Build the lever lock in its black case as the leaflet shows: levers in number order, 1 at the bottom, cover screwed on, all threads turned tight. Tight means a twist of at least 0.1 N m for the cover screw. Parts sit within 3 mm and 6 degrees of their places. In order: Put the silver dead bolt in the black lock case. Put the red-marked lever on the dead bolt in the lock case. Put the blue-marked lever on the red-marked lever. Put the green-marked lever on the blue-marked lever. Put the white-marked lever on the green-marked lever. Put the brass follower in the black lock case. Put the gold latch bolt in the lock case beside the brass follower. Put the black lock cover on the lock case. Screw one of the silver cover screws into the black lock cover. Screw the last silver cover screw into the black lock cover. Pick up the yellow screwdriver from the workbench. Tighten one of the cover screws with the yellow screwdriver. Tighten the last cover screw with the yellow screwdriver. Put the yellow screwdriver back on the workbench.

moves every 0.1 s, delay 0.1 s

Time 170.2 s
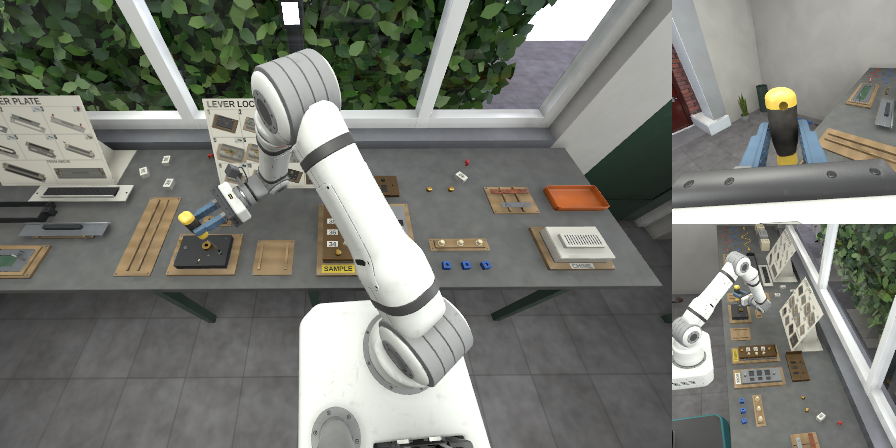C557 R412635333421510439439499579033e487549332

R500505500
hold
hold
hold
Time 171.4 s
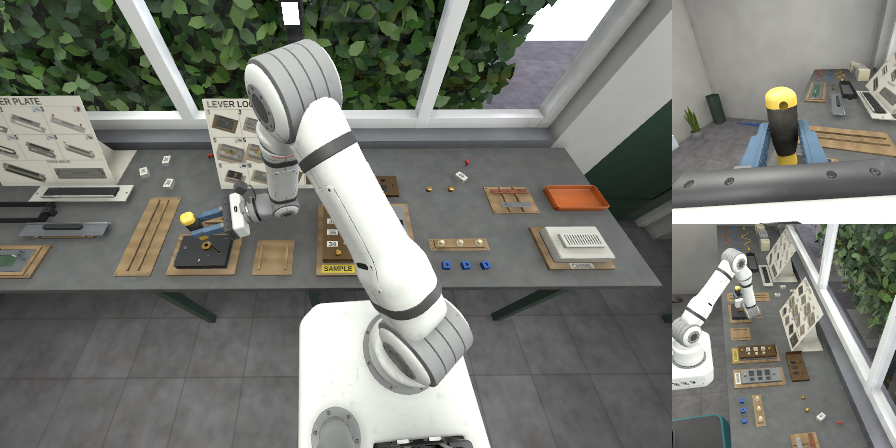C557 R411636335403508477477499597033e487543326

R500503501499518499500
R500503501499518499500
R500503502498519499500
R500503502498519499500
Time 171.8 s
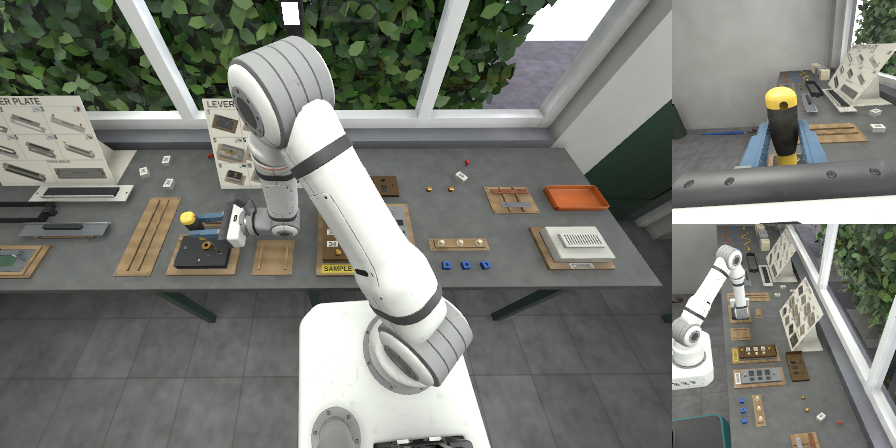C557 R411636335400508503503499600033e484540320

R500503501498519499500
R500503501498518499500
R501503501498515499500
R501503501498511499500
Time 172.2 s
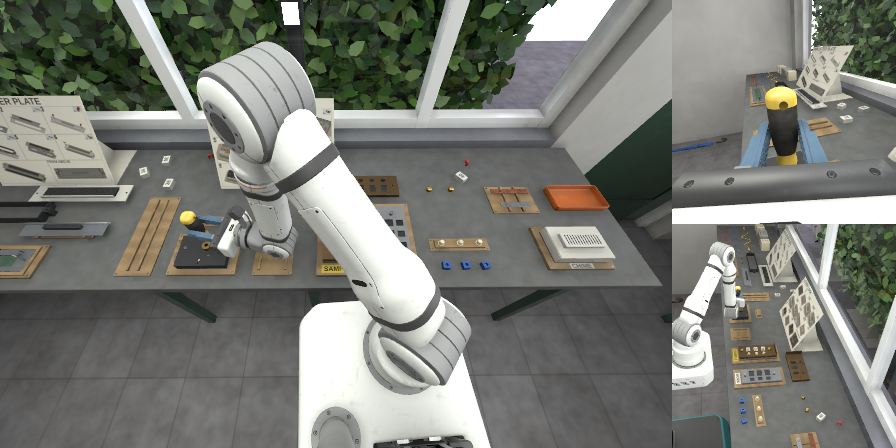C557 R411636336403509524524499597033e480539314

hold
R501503500498503499500
hold
hold
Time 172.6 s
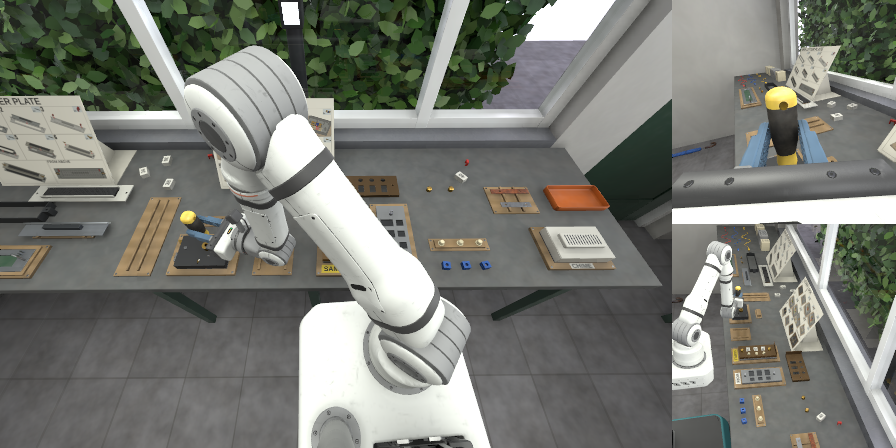C557 R411636336405509530530499595033e478539310

R500496499
R500490500
R497480500499500500500
R493472500501496503500
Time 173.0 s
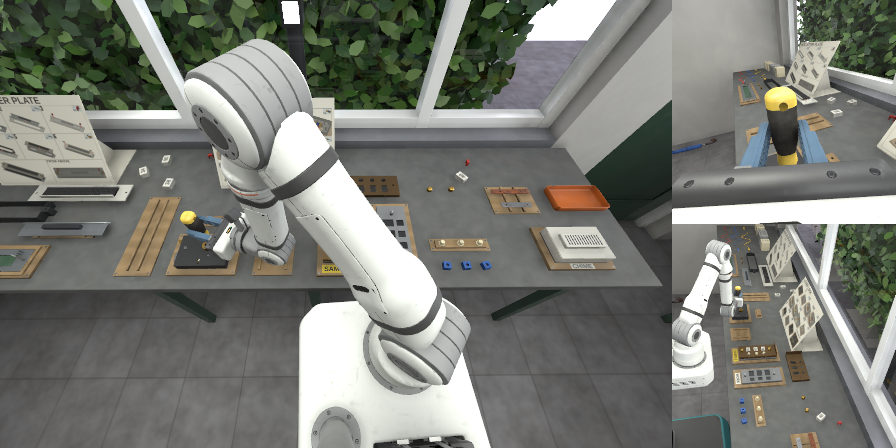C557 R411633336405511530531500595033e481535307

R481482500500488501500
R466495504500480500500
R458500506500476500500
R459501504500475500500
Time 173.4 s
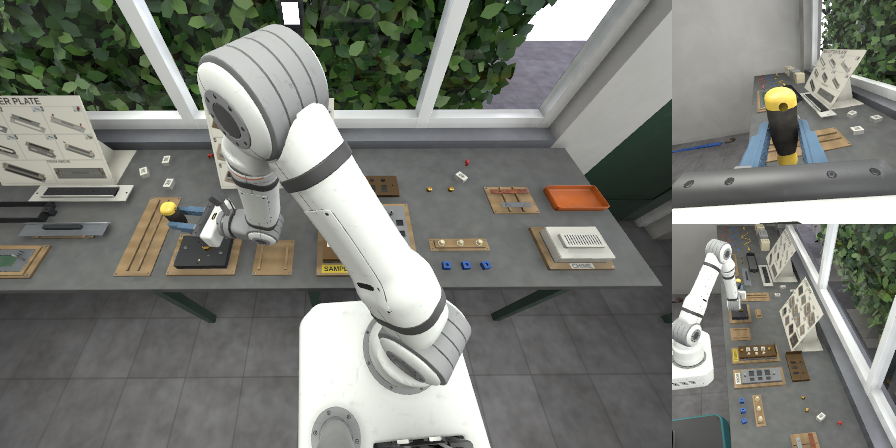C557 R398628337401509507507500600033e483536311

R462502503500476500500
R467503504500479500500
R478506503500485499500
R488509501501492499500
